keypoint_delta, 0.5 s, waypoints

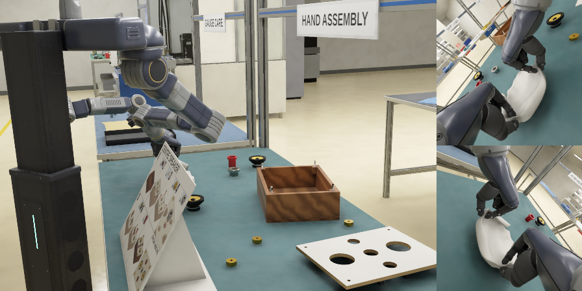R -211 521 1847, 0 100 0, 63 0 77, 5, tips 14 21 124, 20 35 119, 7 45 63, -10 43 56, -22 42 51. L -240 520 1960, 0 100 0, -95 0 33, 4, tips 15 -23 124, 19 -40 121, 6 -45 63, -11 -43 56, -22 -42 51. Base. Camera 1412, -1 24 97, 100 4 0

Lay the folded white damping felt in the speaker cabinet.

R516393549512500503498499501t502517496i502494496m500499501r500500500l500500500 L488392538507501494501500506t502481495i503512493m500500500r500500500l501501501
